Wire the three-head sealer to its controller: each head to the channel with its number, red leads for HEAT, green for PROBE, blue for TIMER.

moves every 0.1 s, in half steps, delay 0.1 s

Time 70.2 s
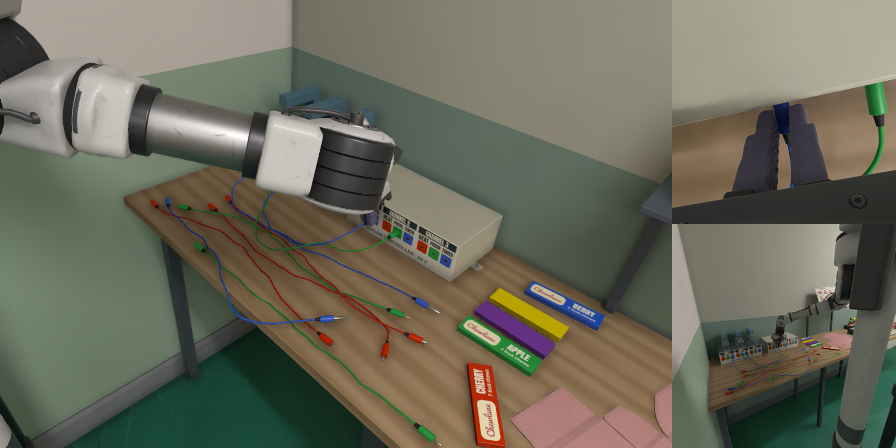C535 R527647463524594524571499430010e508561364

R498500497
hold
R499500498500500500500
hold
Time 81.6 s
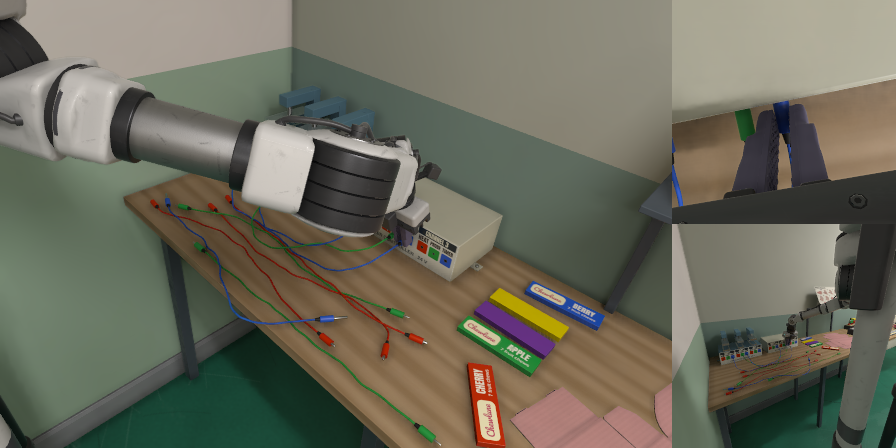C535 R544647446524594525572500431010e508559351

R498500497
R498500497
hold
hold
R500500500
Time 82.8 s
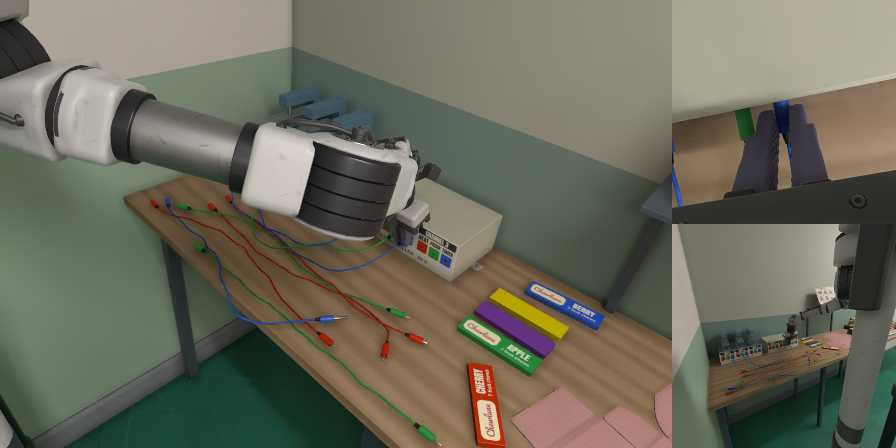C535 R544647446525593526572500431010e507559350

hold
hold
R499496498
R496484495
R493474488498502501506
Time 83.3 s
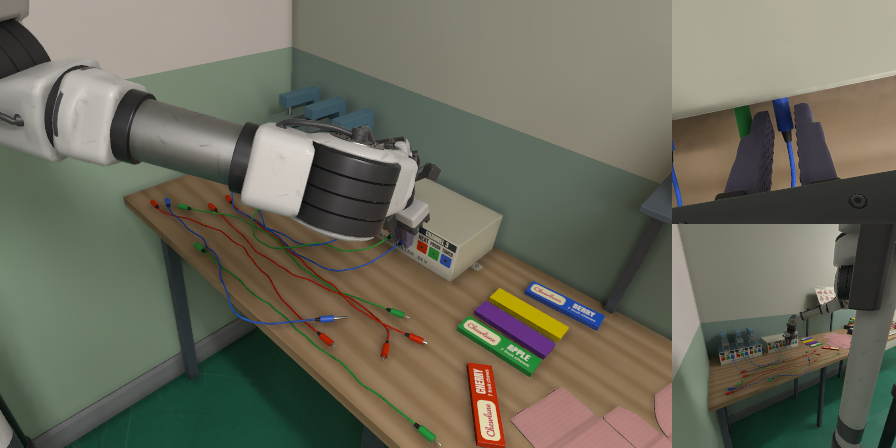C535 R544647446525593526572500431017e507559350

R490466480498508501500
R492466470500514500500
R498478461500524500500
R503494452500532500500e494492469
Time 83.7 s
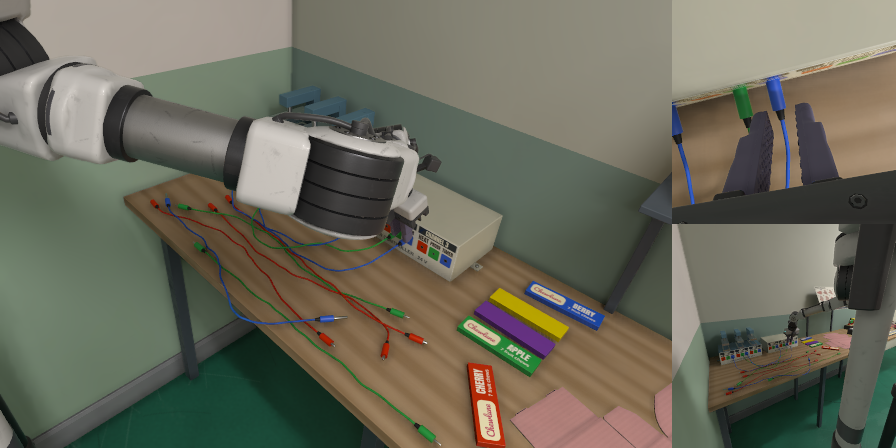C535 R542641442526594524569500427023e507555345

R504500449500534500500e494494472
R505500448500536500500e492496470
R504498446500538500500
R504500446500538500500
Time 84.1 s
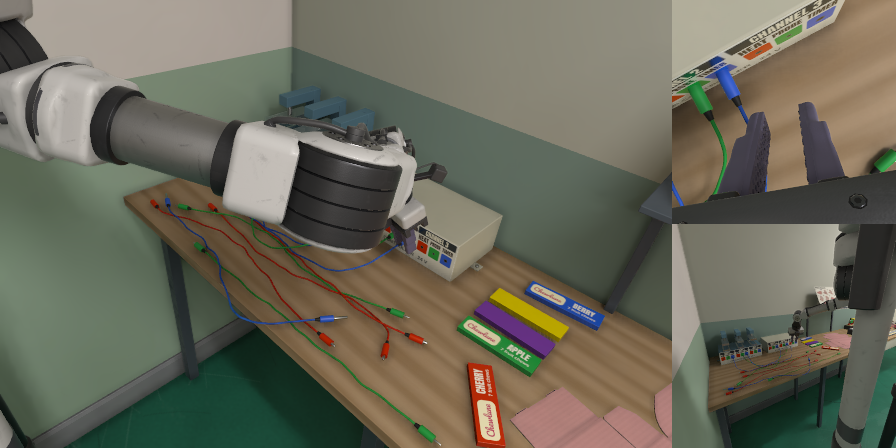C535 R543640431531593517548500412023e506554338

R504500446500536500500
R504500446498536501500
R504502446498538501500e492498476
R501504446500538500500
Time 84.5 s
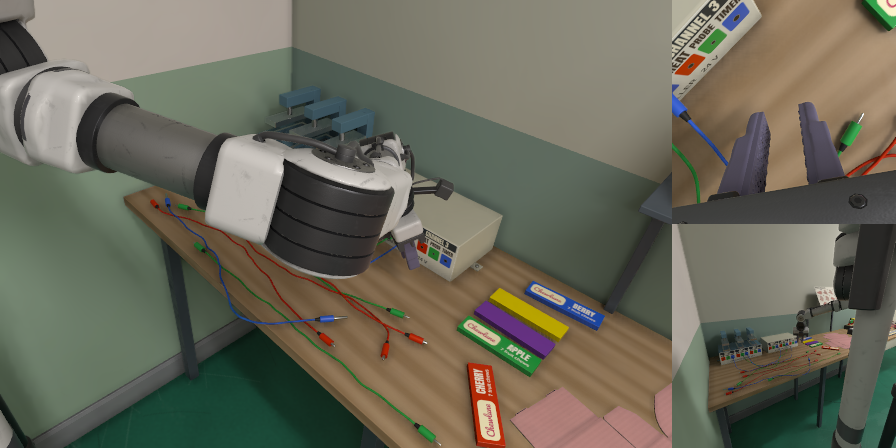C535 R544639420535594508522500403023e503555332

R501506446500536500500
R504508446500536500500
R503510448500536500500
R501512446500538500500e490506480
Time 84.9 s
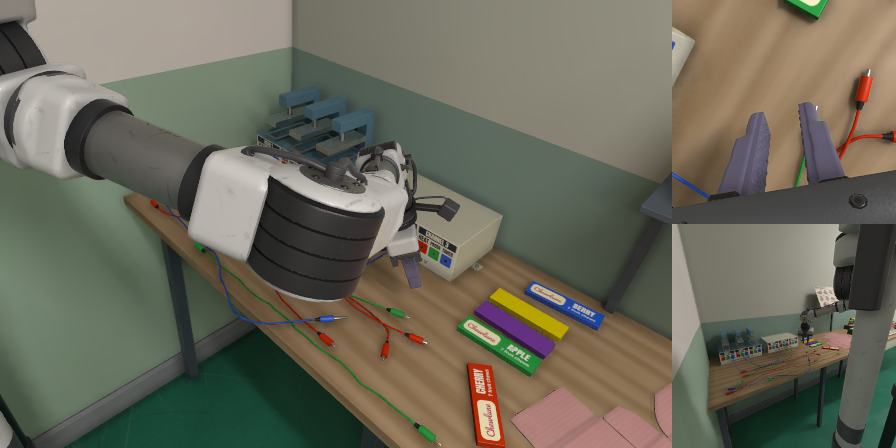C535 R544640408535594498495500400023e501556327

R501516446498538501500
R503516448498536501500
R502516456501530502500
R502514463500524500500
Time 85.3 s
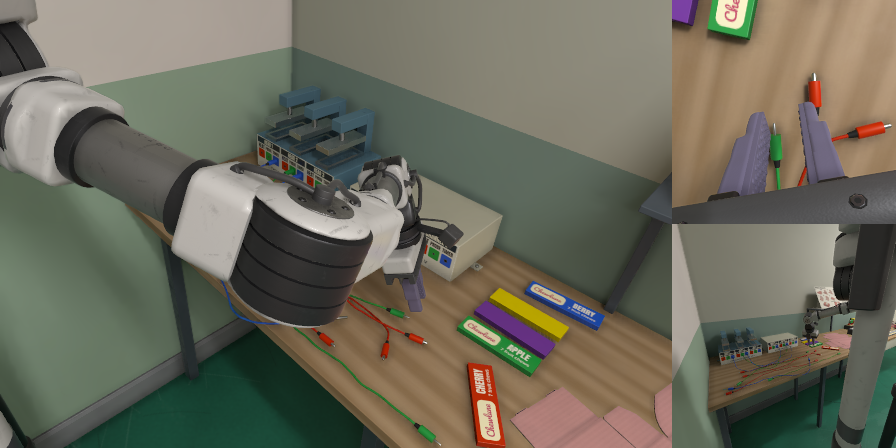C535 R545644396533594488468499405023e499559322

R502510473500518500500
R499506486500510500500
R501502494500504500500
hold
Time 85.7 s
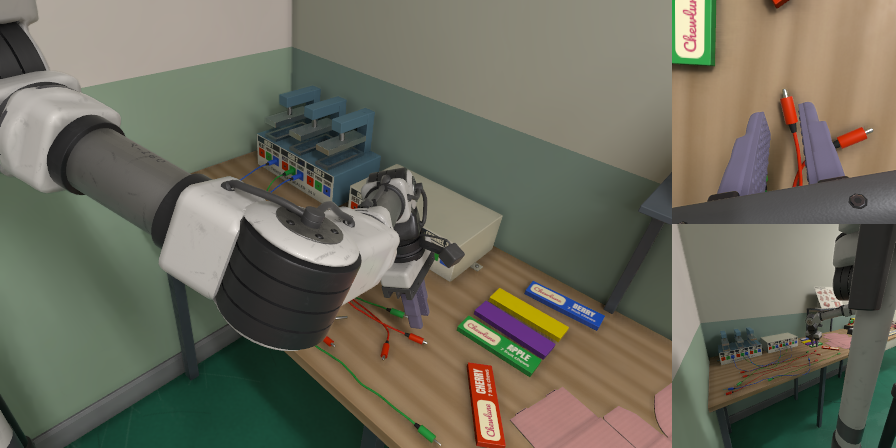C535 R545646391531594484455500411023e497561320

hold
hold
hold
R498512501500498500500
R497526502500496500500
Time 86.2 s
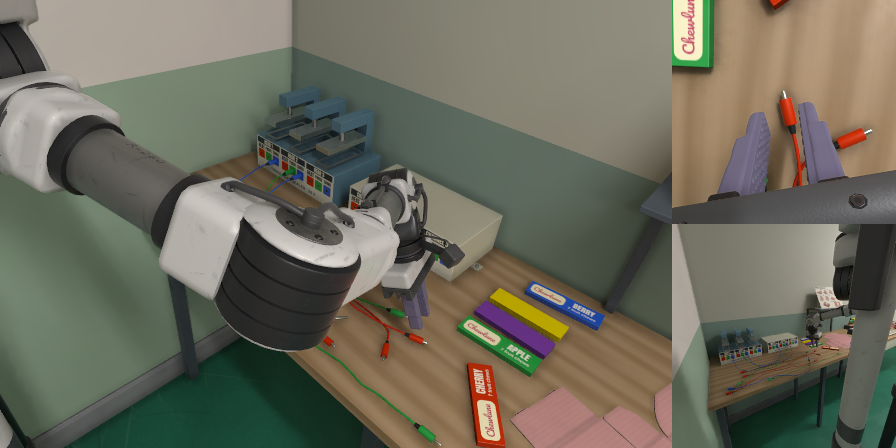C535 R545646390531594484455500411023e497561320

R497536502e500514507
R497538500499498498500e500514507
R498534501e499516506
R498528501e498514504
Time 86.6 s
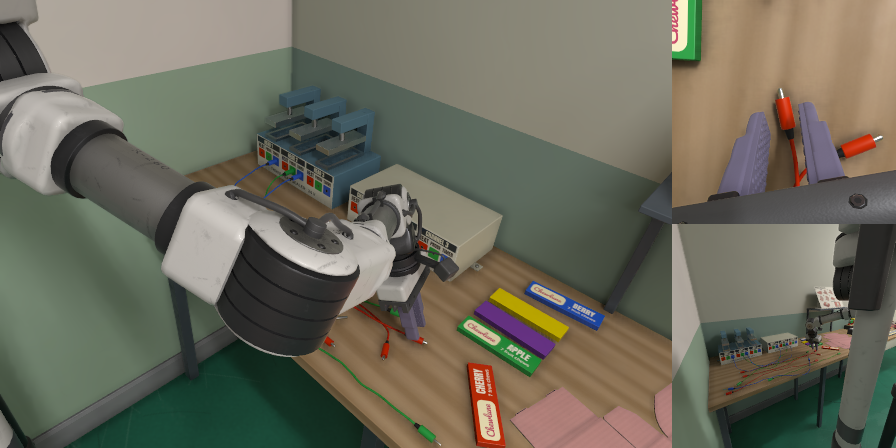C535 R544654391532594484456499410023e497564321

R500516500
hold
hold
R500500500500500500477
hold
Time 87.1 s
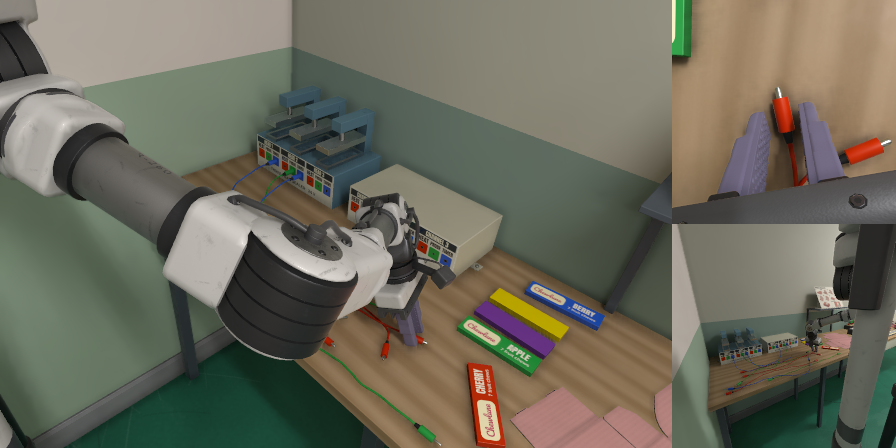C535 R544656391532593484457499410023e497566322

hold
hold
hold
hold
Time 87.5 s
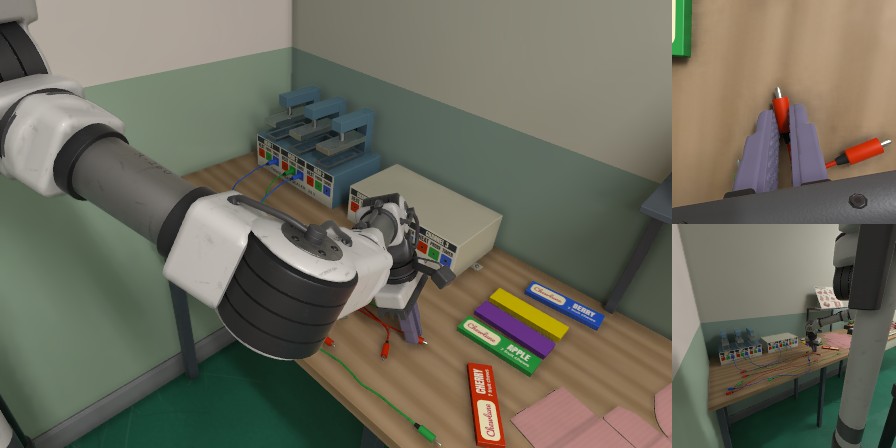C535 R544656391532593484457499410010e497566322

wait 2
R500486500
R500470503500498500500
R496458511500494500500
R489456526500488500500
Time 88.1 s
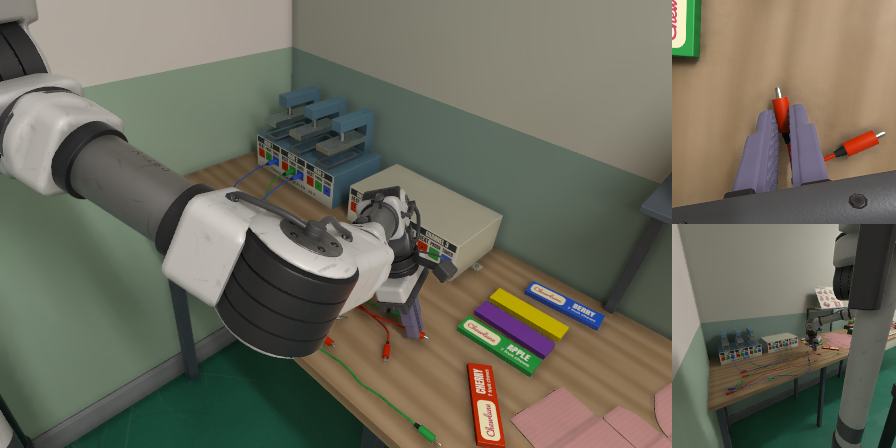C535 R544652391532593485458500409010e497565321

R481460547500478500500e514474515
R476466567500470500500e519472525
R470470579500464500500e521478534
R468472583502462499500e519486538
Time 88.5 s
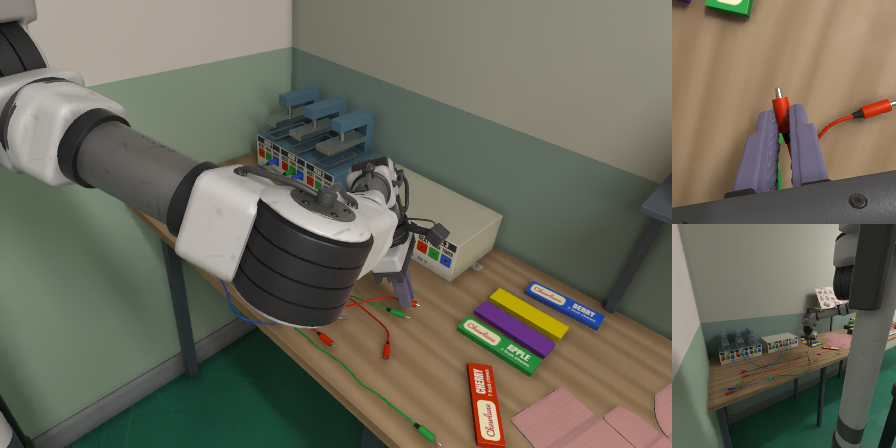C535 R540644402534593490474500403010e499560324

R467478586502460499500e519490541
R466484587502460499500e518492544
R466490587499462498500e519494551
R466494584500462497500e517496555
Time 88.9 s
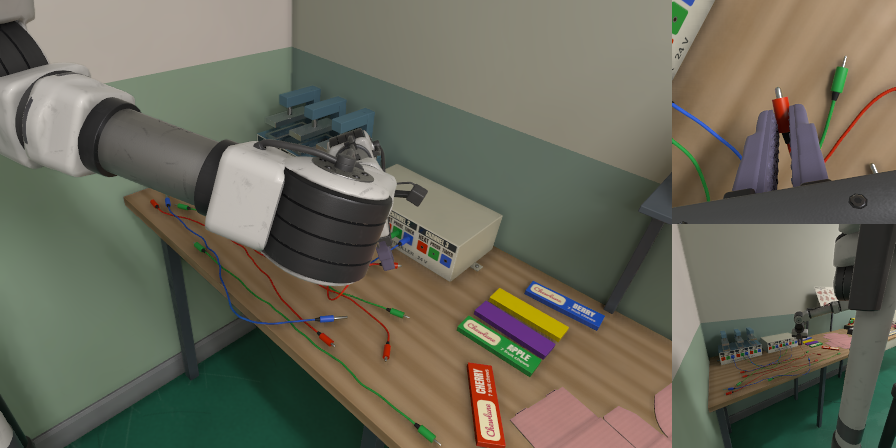C535 R532640421536593501503500400010e503557333

R466498584502460499500
R466500584502460499500
R465502585500460500500
R465504585502462499500e511496560
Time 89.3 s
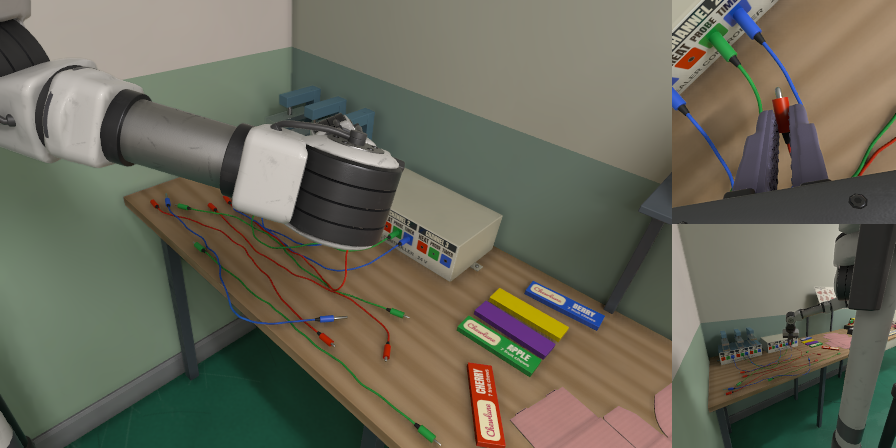C535 R525639439535593512532500405010e507557344

R465504585502462499500
R465504582502462499500
R464506581502462499500
R469510574502466499500
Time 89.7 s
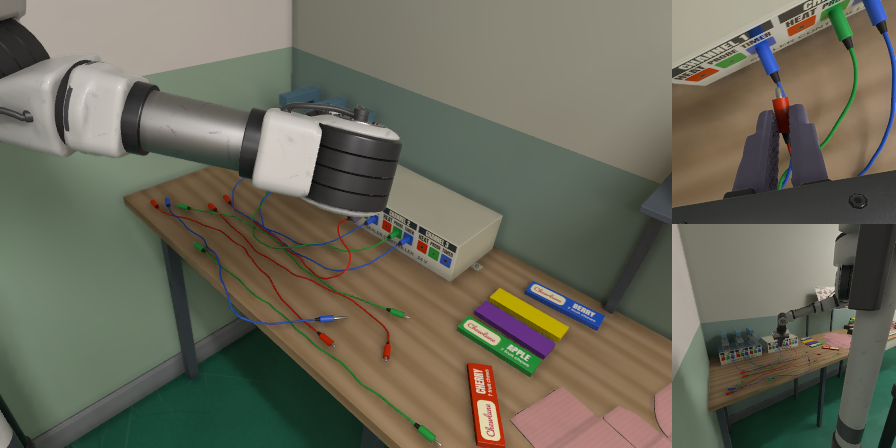C535 R518640457531592522558500419010e508557357

R479518559500474500500e499504548
R493526543500482500500
R503528528
R505526516
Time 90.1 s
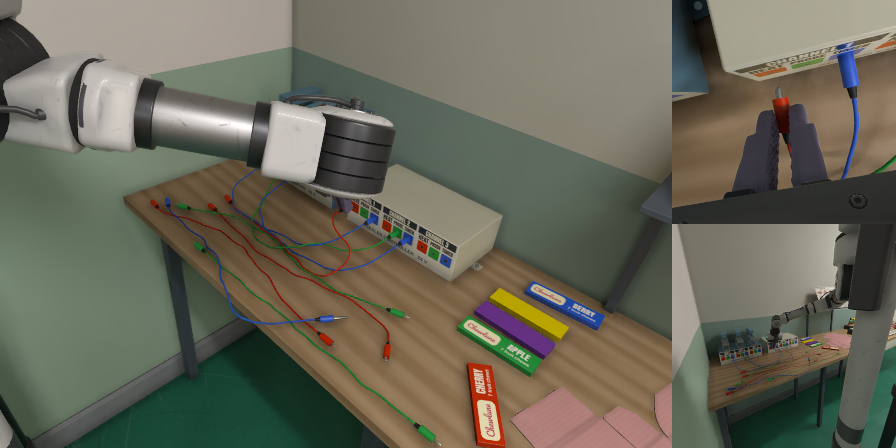C535 R514644468527592527571500429010e508559368

R505514506
R501506502
hold
hold
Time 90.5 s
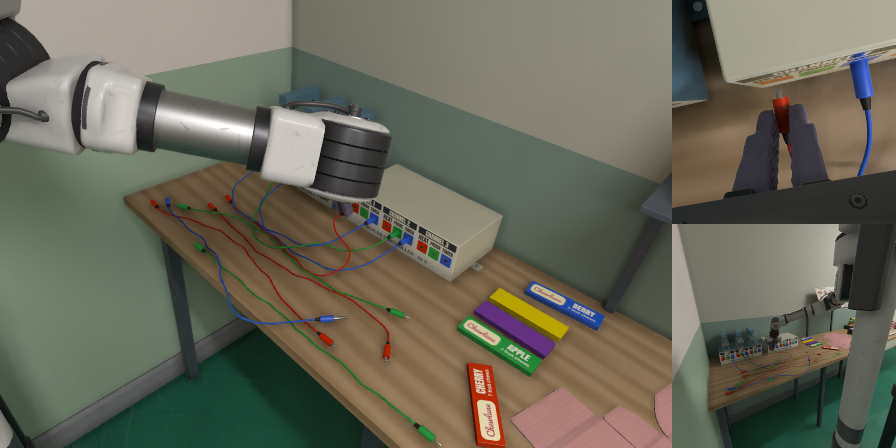C535 R515648470527592528571500430010e508561370

R500498500500498500500
R501498502
R504498502
R505500504
R505500506
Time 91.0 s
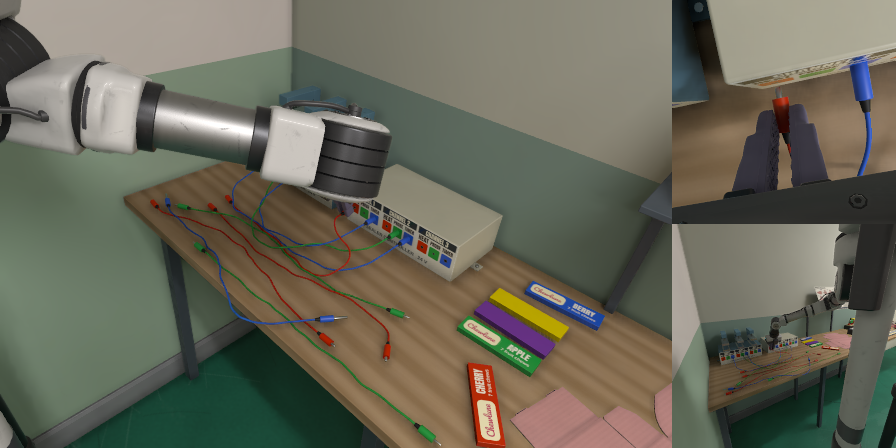C535 R515647470527592528572500431010e508561370

R506500508
R508498507
R510498510502498499500
R513498513503498498500
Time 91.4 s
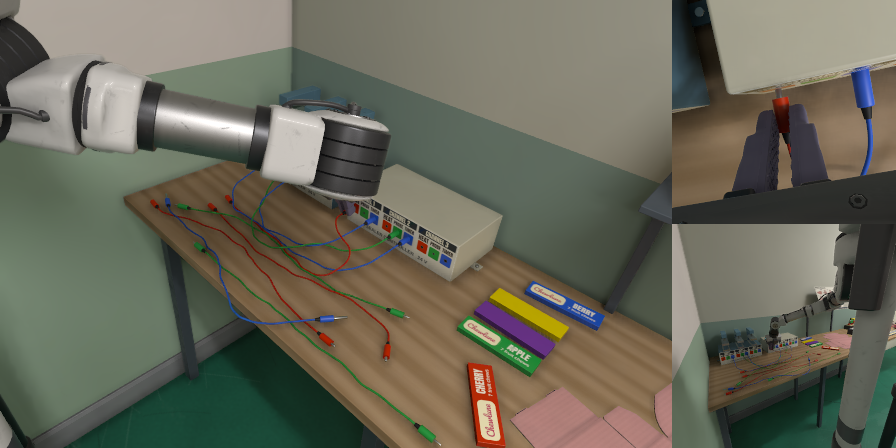C535 R516648471526592527572500431010e507561371

R515500513505500496500
R517500515
R518500517505500496500
R517500515
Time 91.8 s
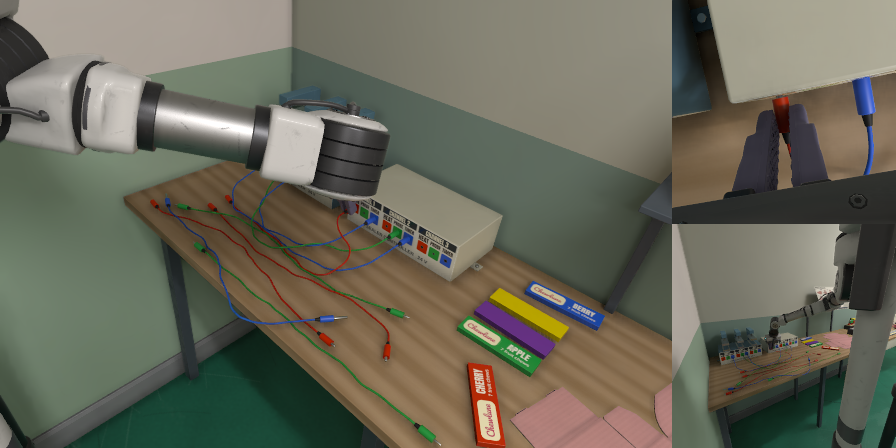C535 R517647472526592528572500431010e507562371

R517500515506500495500
hold
hold
R508500507503500498500
R499500498502500499500e502494499
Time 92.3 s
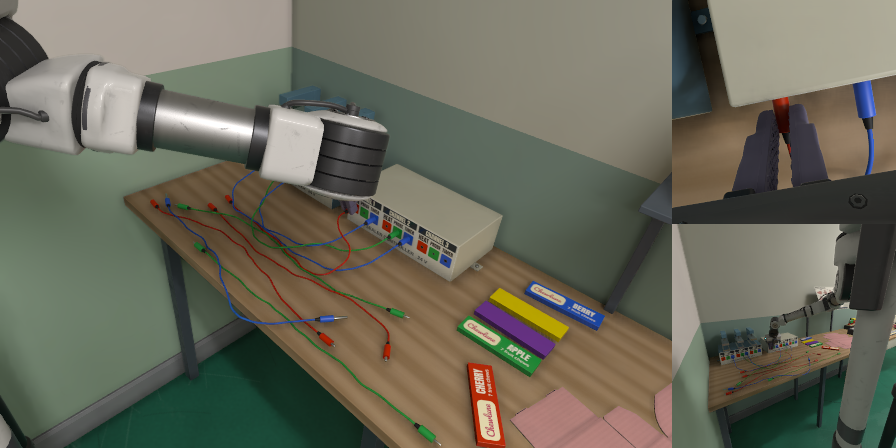C535 R517647472526592528572500431010e507562372

R498500497
R498500497500500500500
hold
hold
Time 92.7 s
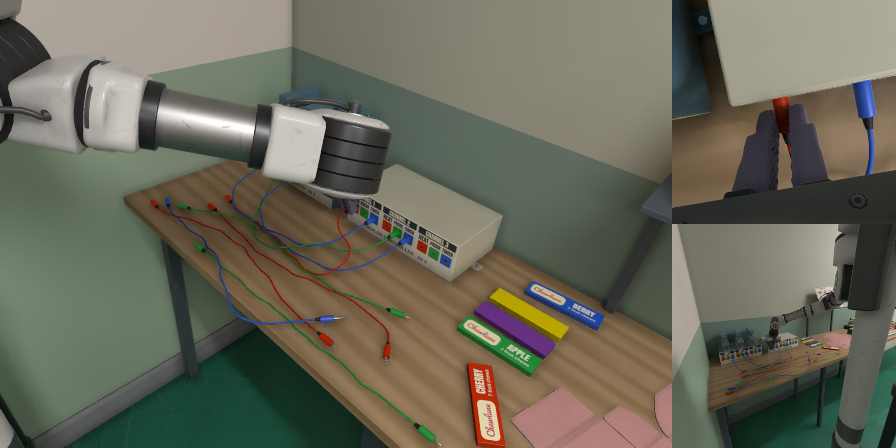C535 R517647472527592529572501431010e508561371

R500500500500500500500
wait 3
R499500498500500500510
R499500498500500500507
hold
hold
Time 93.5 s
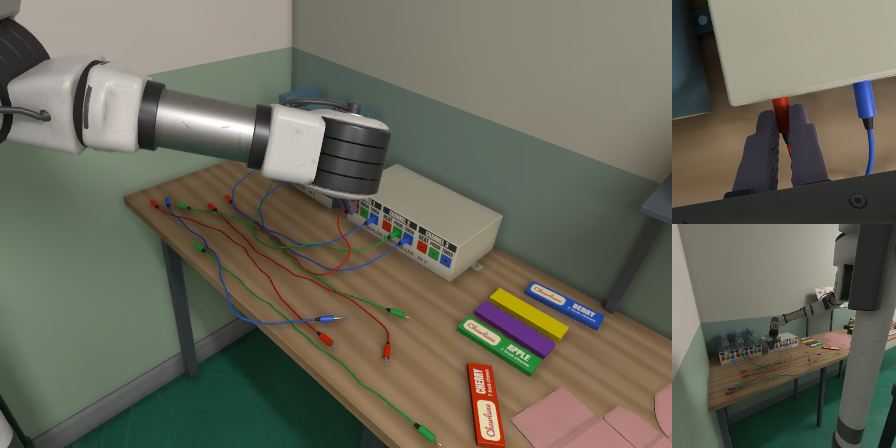C535 R517647472527592529573501431010e508561371

hold
hold
hold
R498490497
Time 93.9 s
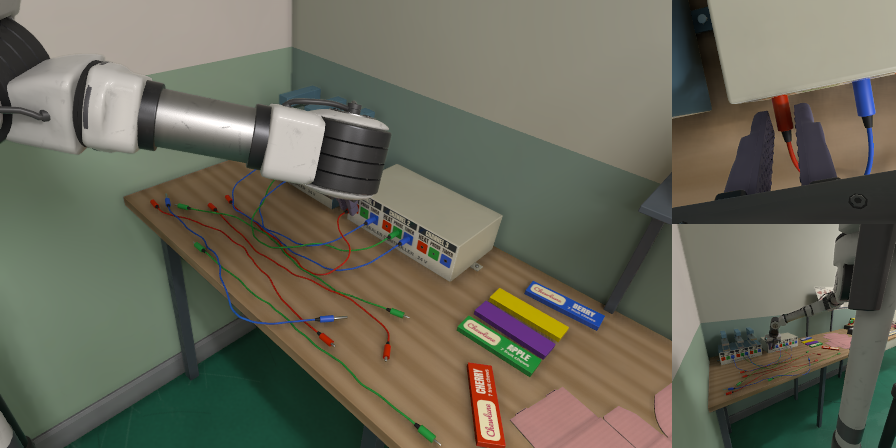C535 R517647472526592529573501431017e508561371

R492478493498500501506
R481468492498496501500
R471464495500490500500
R458474504500480500500
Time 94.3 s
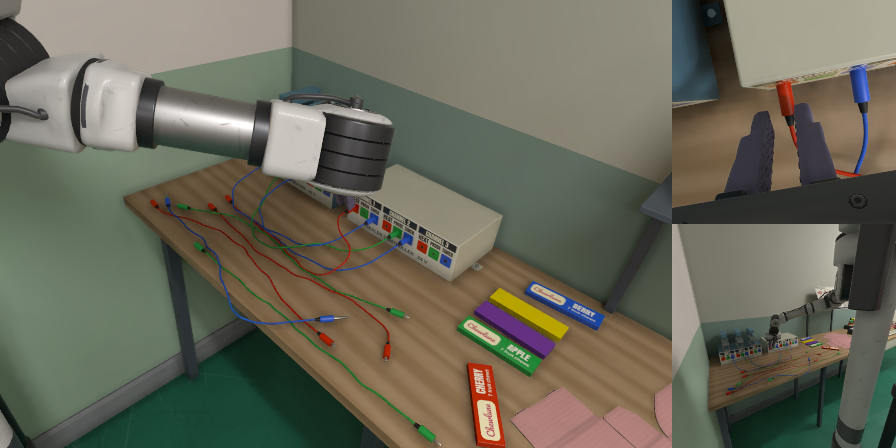C535 R514642471525592529574500433017e508559369

R445488514500472500500e502484509
R437496520498466501500
R434498523497462500500
R431500522498460501500
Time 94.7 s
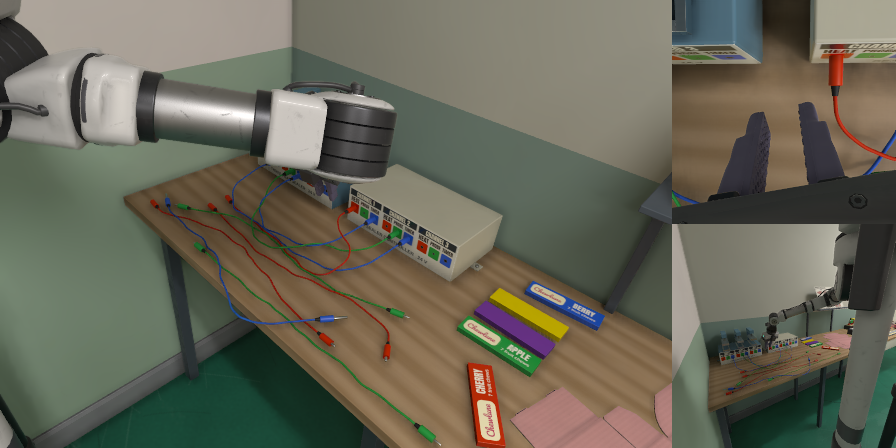C535 R502639474519593533587500450023e509556370

R430500524500462500500e498492524
R431500522500462500500
R430500521498462501500
R430500521498462501500
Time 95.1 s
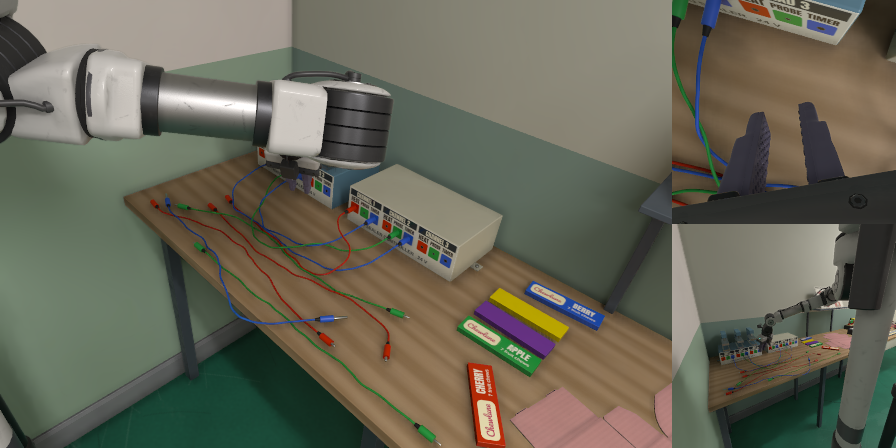C535 R487640479508593536597500477023e508554375

R431500522500462500500e494494538
R431502522499460498500
R432506520497462500500
R432510520498462501500
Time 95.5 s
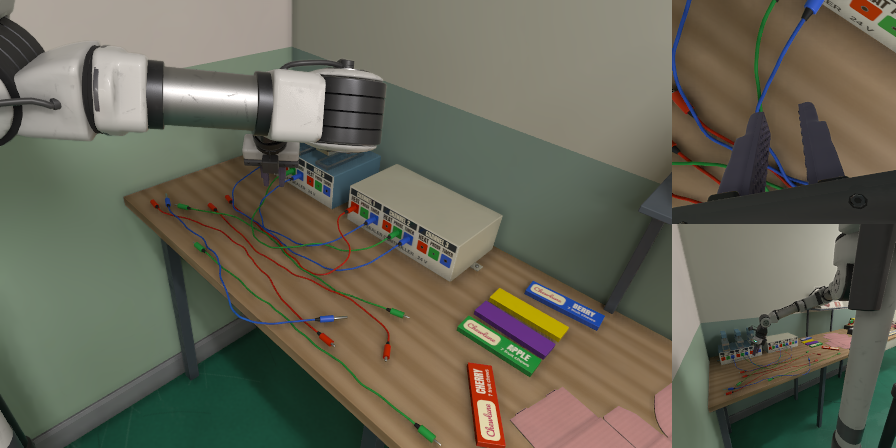C535 R473640483498593536600499506023e507554383

R432512520500462500500
R432514520500462500500e484506548
R432516520499462498500e482506549
R438516517499466498500e483506543
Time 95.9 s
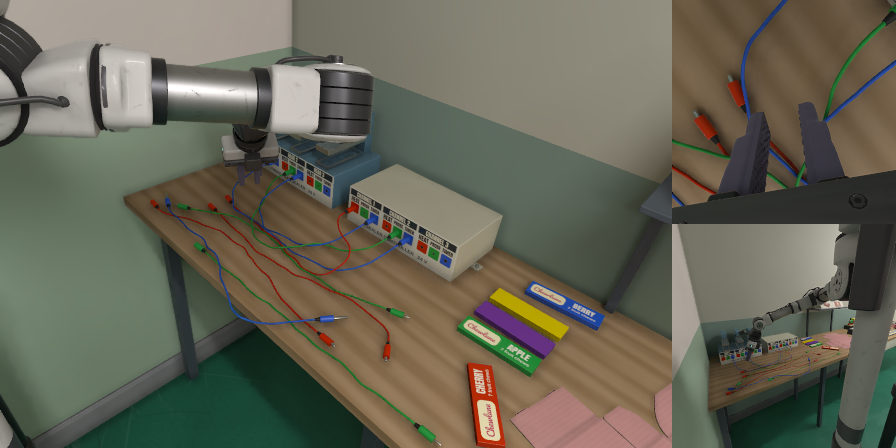C535 R458643487488593534594500534023e504555392

R448516515498470501500e484508538
R463512511500478500500
R476508508500486500500
R488502504
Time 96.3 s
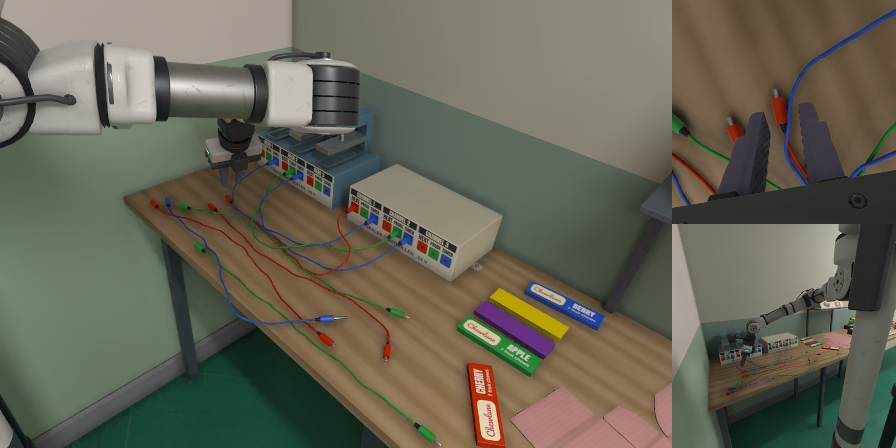C535 R449645490483594530586500551023e501556400

R496500501
hold
hold
R502514496
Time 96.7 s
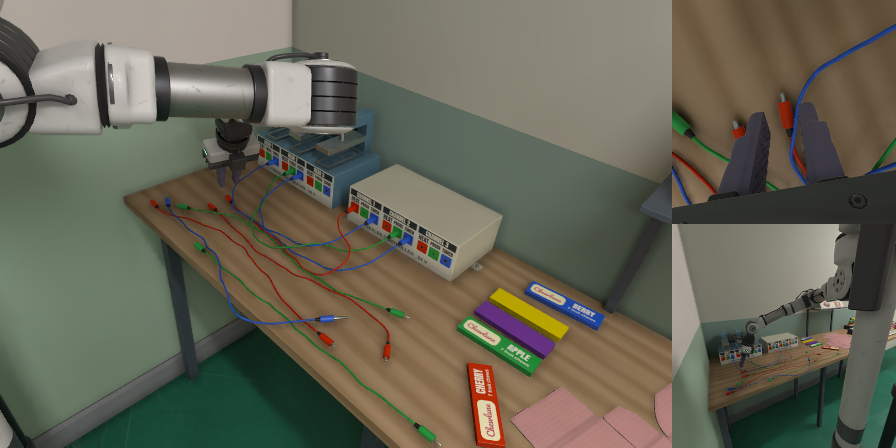C535 R447646491482594530585500553023e500557401

R502528493
R501536494
R502540496
R502536499
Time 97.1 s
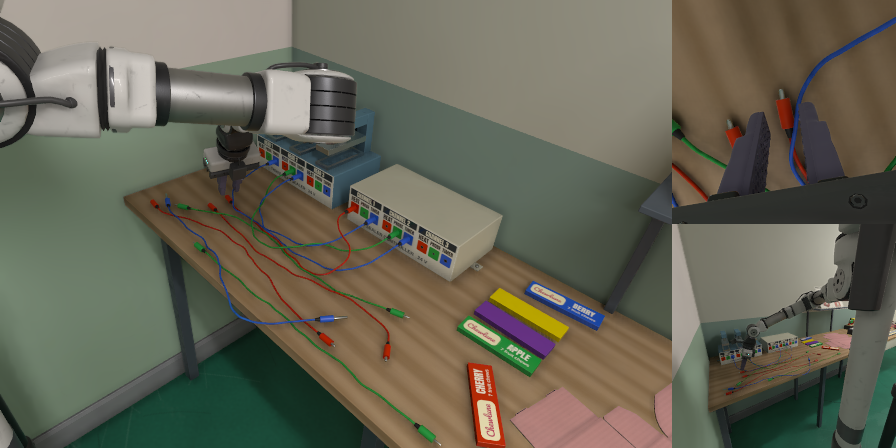C535 R447651490482594530585500553023e500560400

R500528500e495512504
R500516500e496504505
hold
hold
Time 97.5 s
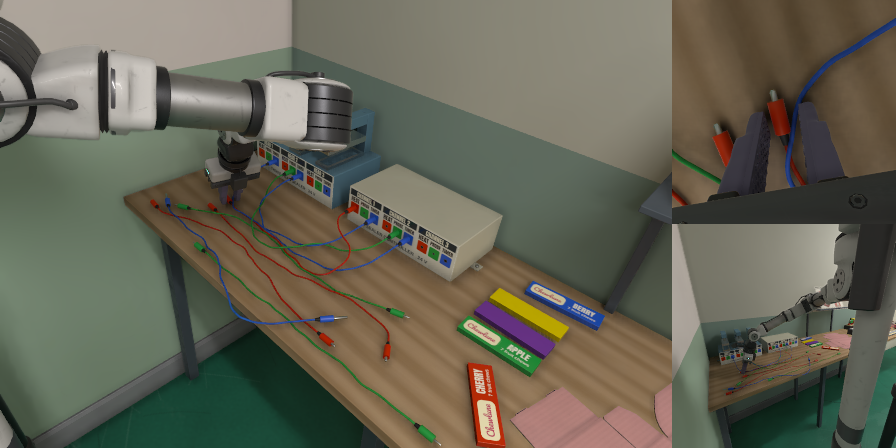C535 R447657489482594530585500553023e499563401

R499500498501500502477
hold
R500500500500500500500
hold
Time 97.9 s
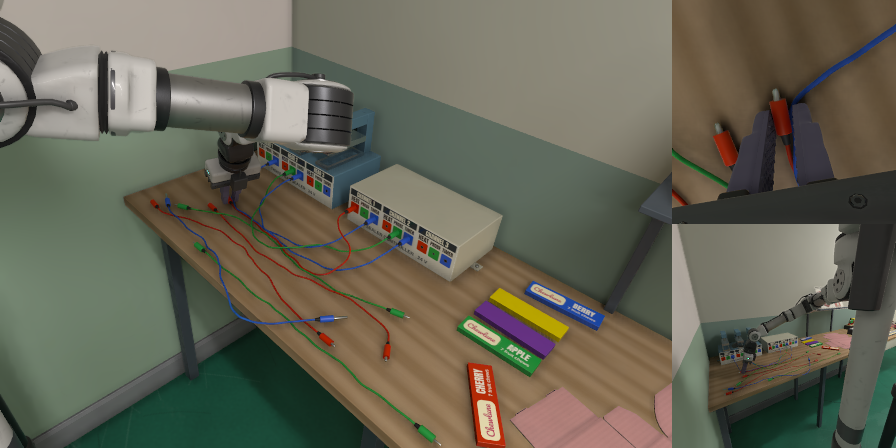C535 R447657489481593530585500553015e499564401

hold
hold
hold
hold
R500488500
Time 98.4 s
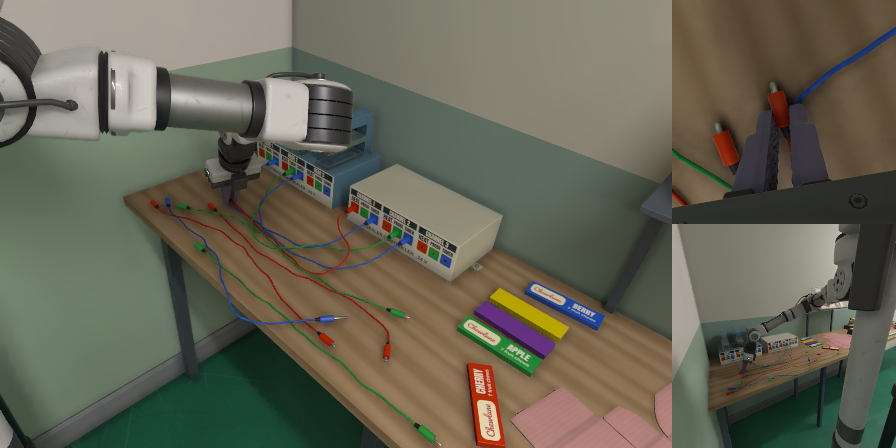C535 R447657489481593530584500554010e499563401

R500474500
R502460506499508498500
R504454512499516498500
R504458522500526500500e500476510
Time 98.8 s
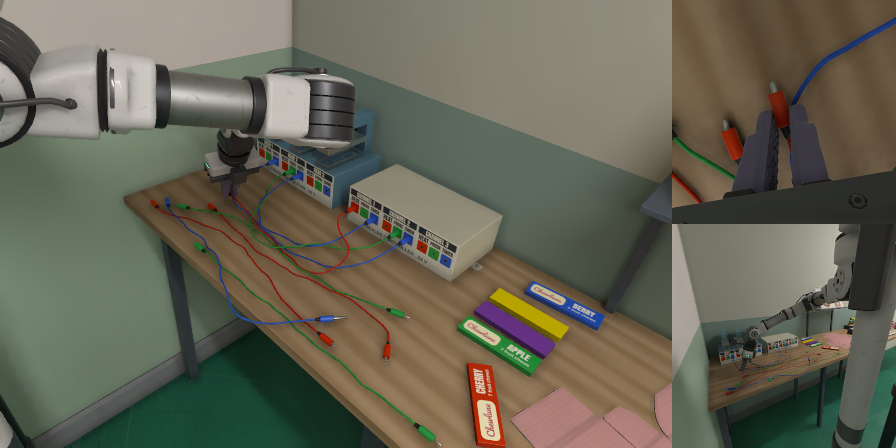C535 R447652490481593530585500553010e500561400

R506466531500534500500
R506470538499538498500
R506474538499540498500
R508478537499542498500
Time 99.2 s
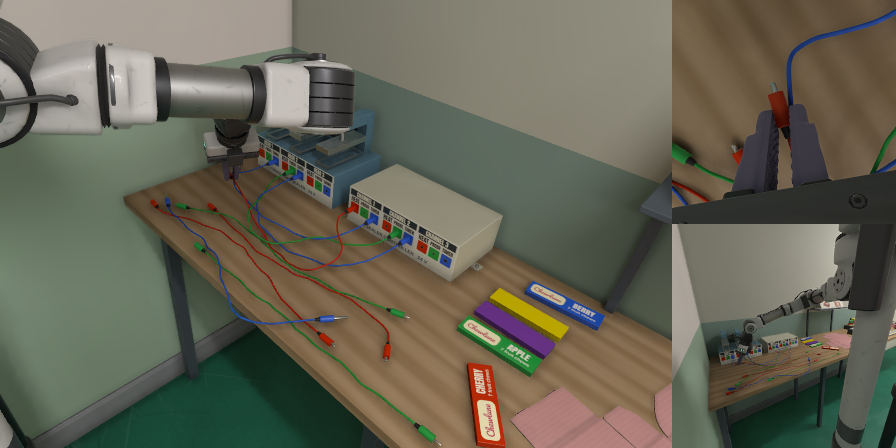C535 R448644496488594533594500534010e499558403

R507484535500542500500e483498531
R505488536500540500500e482498532
R507492535499540498500e480498533
R507496535499542498500
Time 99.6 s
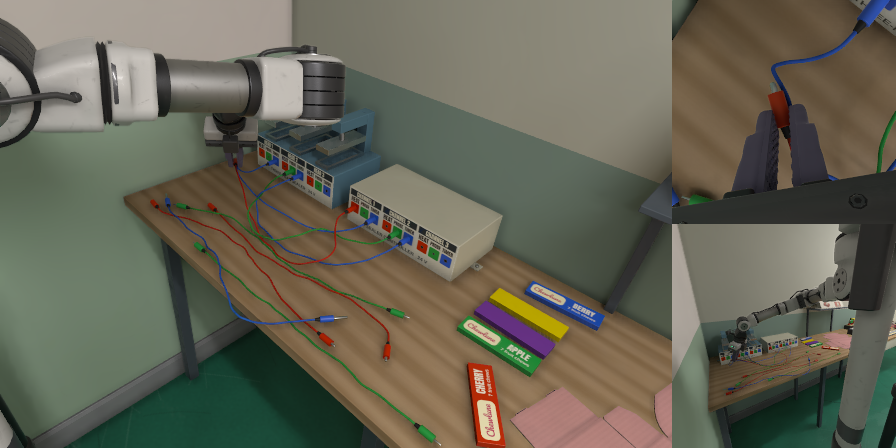C535 R450640504498593536600500506011e496557409

R507498535499542498500
R505500536498540501500
R507500535500540500500
R507500535500540500500e470504536
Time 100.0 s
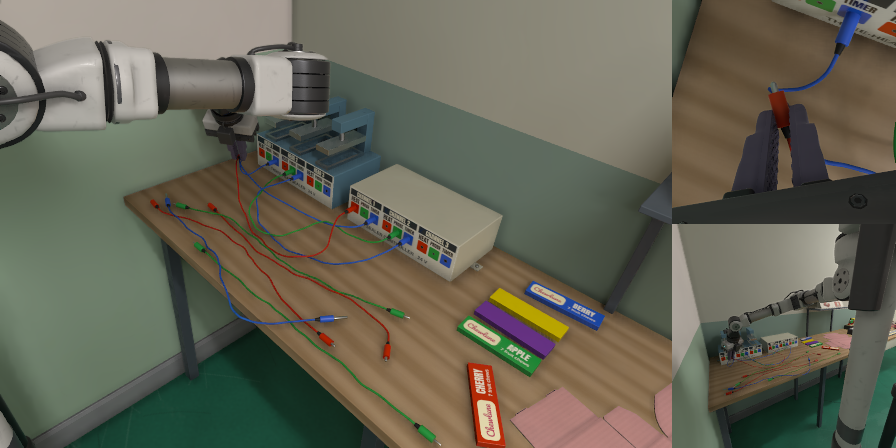C535 R451640510507594534598500481011e490559417

R506502534500538500500e470502533
R506504534500538500500e465506537
R504506535500540500500e464508532
R504506535500540500500e460508536
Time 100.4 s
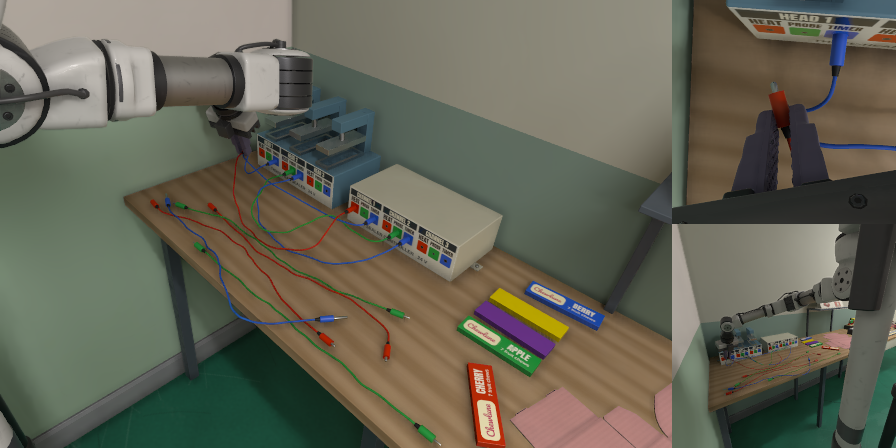C535 R452640519517594530588500452011e484561424

R503506533500538500500
R503516530502528499500
R505526526503518500500
R504528522501510502500
